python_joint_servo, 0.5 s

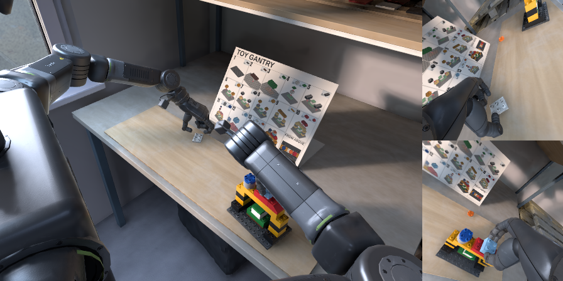R joints 79 23 -88 108 43 -86 82, 466 -13 158, -1 -1 -100, 100 6 -1, 26, tips 15 25 124, 23 66 125, 6 66 125, -10 42 56, -22 42 50. L joints 71 62 -95 68 124 -41 -60, 515 405 33, 0 0 -100, -70 71 0, 26, tips 16 -19 107, 16 -76 107, 7 -44 74, -10 -40 66, -21 -39 60. Torso joints 352. Base. Camera 73 -343 705, 43 64 -63, 83 -56 0
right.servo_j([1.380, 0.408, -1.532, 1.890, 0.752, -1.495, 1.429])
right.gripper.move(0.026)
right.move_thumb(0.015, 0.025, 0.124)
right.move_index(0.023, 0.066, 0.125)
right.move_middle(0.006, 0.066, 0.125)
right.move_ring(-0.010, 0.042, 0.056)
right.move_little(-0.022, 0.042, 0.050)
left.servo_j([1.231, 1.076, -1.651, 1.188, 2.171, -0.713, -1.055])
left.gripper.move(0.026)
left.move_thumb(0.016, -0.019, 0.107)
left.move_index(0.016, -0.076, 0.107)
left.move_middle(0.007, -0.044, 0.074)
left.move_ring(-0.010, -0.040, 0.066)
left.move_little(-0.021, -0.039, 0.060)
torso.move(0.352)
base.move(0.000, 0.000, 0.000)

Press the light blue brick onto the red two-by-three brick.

right.servo_j([1.363, 0.402, -1.547, 1.884, 0.726, -1.492, 1.439])
right.gripper.move(0.011)
right.move_thumb(0.017, 0.049, 0.117)
right.move_index(0.022, 0.054, 0.121)
right.move_middle(0.005, 0.054, 0.121)
left.servo_j([1.230, 1.074, -1.650, 1.185, 2.172, -0.715, -1.056])
left.move_middle(0.007, -0.044, 0.075)
left.move_little(-0.021, -0.039, 0.059)
